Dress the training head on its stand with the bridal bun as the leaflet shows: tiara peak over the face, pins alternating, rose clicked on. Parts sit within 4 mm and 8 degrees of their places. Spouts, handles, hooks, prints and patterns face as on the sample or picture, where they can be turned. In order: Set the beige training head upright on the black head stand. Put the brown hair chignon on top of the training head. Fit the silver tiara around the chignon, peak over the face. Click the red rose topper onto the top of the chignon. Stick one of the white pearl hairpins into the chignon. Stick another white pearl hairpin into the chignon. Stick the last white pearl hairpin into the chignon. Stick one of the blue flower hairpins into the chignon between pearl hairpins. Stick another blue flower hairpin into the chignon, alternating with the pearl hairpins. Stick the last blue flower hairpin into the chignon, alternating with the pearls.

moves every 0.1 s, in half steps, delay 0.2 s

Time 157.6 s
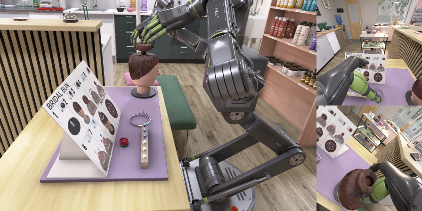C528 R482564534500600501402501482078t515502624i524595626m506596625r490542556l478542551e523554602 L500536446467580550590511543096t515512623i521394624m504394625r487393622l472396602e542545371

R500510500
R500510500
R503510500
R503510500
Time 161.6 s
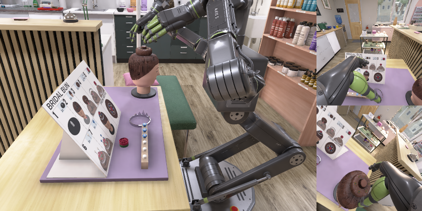C528 R482556534501600501402501482096t515489623i524604625m507605626r490540566l479540560e523549600 L500536446467580550590511543096t515512623i521394624m504394625r487393622l472396602e542545371

R501472502
R500488500
hold
hold
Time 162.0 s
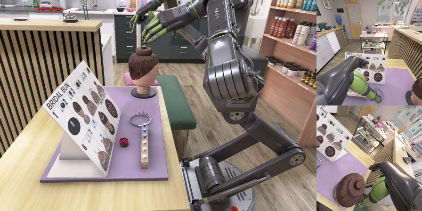C528 R482546534501600501402501482096t515489623i524604625m507605626r490540566l479540560e525541597 L501536446466580550590511543096t515512623i521394624m504394625r487393622l472396602e542545371

hold
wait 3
B499503500
B498510500
B496521499
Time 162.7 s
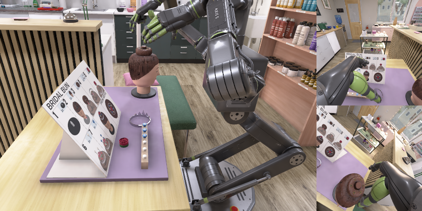C528 R482546533500600501402501482096t515489623i524604625m507605626r490540566l479540560e525541597 L500536446467580550590511543096t515512623i521394624m504394625r487393622l472396602e542545371

B493533499
B491543499
B489551499
B488557499
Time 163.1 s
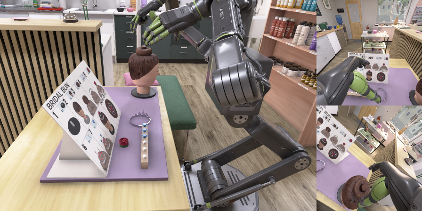C528 R485546524501600500402501482096t515489623i524604625m507605626r490540566l479540560e527541589 L503536437467580549590511543096t515512623i521394624m504394625r487393622l472396602e544545363

B487561499
B486563499
B486563499
B487561499
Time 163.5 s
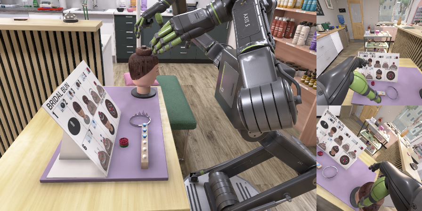C528 R492546499500600501402501483096t515489623i524604625m507605626r490540566l479540560e534541566 L510536412467580550590511543096t515512623i521394624m504394625r487393622l472396602e550545339

B488557498
B489551499
B491544499
B493534499
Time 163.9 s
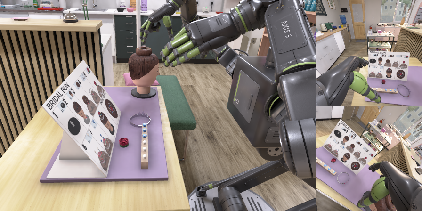C528 R500546473500600501401501483096t515489623i524604625m507605626r490540566l479540560e542541540 L518536386467580550590511542096t515512623i521394624m504394625r487393622l472396602e557545314

B495523499
B497512500
hold
hold
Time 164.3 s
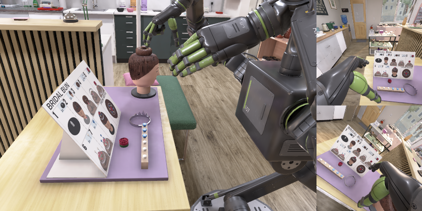C528 R504546460500600501401501483096t515489623i524604625m507605626r490540566l479540560e547541525 L521536373467580550590511542096t515512623i521394624m504394625r487393622l472396602e561545299

hold
hold
hold
hold
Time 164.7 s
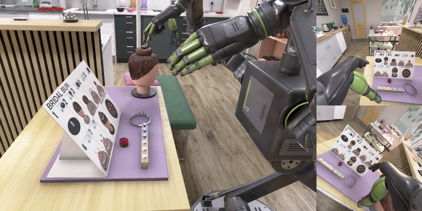C528 R504546461500600501401501483096t515489623i524604625m507605626r490540566l479540560e547541524 L521536374467580550590511542096t515512623i521394624m504394625r487393622l472396602e561545298

hold
hold
hold
hold
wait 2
